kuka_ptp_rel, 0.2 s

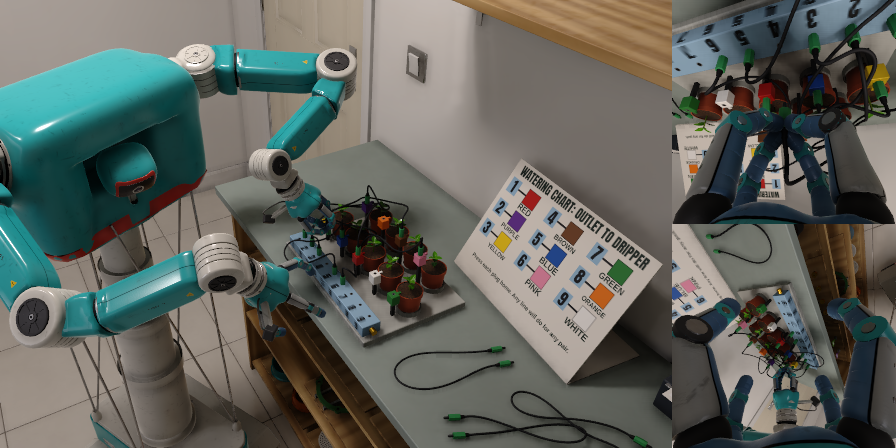R joints 60 23 -30 76 73 -81 -134, 564 -38 248, 13 63 -76, -99 6 -12, 100, tips 0 -57 124, 57 0 123, 0 57 123, -57 0 123. L joints 77 56 -92 129 53 -98 97, 400 277 152, 37 41 -83, -92 3 -39, 5, tips 0 10 119, 9 0 119, 0 -8 119, -9 0 119. Torso joints 527. Base. Camera 1094 -652 1003, -47 66 -59, 81 58 0

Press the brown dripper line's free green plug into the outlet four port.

R: PTP_REL {A1 -0.03, A2 -0.02, A3 -0.02, A4 -0.05, A5 -0.01, A6 0.04, A7 -0.05}
R: GRIP(100.7)
L: PTP_REL {A1 -2.75, A2 -3.91, A3 -3.31, A4 -3.32, A5 -4.23, A6 1.66, A7 2.36}
L: GRIP(0.0)
